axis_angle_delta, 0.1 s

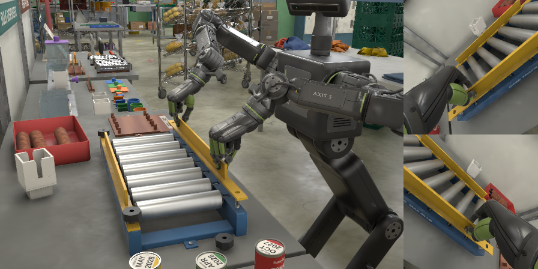R 468 -70 1059, 7 1 -100, 99 13 7, 0, tips 16 38 123, 16 53 125, 7 45 63, -10 43 55, -22 42 51. L 465 299 1061, 8 -1 -100, -99 13 -8, 0, tips 16 -39 124, 16 -54 126, 6 -45 63, -11 -43 56, -22 -42 51. Base. Camera 803 1180 1457, -29 -90 -32, -95 31 0

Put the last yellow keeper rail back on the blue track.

right position: -0.2 -0.1 -0.4; rotation: 0.00 0.82 0.57 0.1; gripper: 0.1; thumb: 0.5 3.8 -2.2; index: 0.8 -3.7 -2.5; middle: 0.0 0.0 0.0; ring: 0.1 0.0 0.0; little: 0.1 -0.1 0.0
left position: -0.1 -0.1 -0.4; rotation: 0.37 0.20 -0.91 0.1; thumb: 0.5 -3.8 -2.2; index: 0.9 4.1 -2.7; middle: 0.0 0.0 0.0; ring: 0.0 0.0 0.0; little: 0.0 0.0 0.0
